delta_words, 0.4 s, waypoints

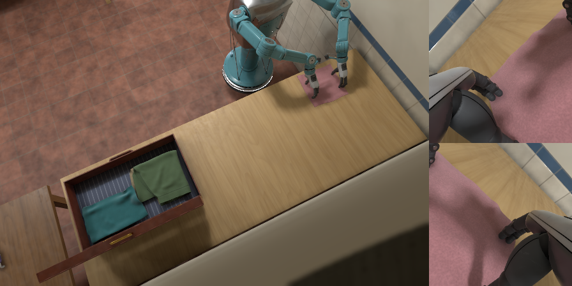R 557 1585 921, 1 100 -1, 36 -1 -93, 90, tips 15 -7 123, 21 97 125, 4 99 125. L 733 1585 989, 0 100 -1, -36 1 93, 88, tips 15 6 124, 21 -96 126, 4 -99 125. Base. Camera 1602, -4 94 34, 100 4 0

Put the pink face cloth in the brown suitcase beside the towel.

R down 1 close 4t500504502i500500500m500499501 L right 1 down 2 close 24t500485502i500509501m500507500 B500500500
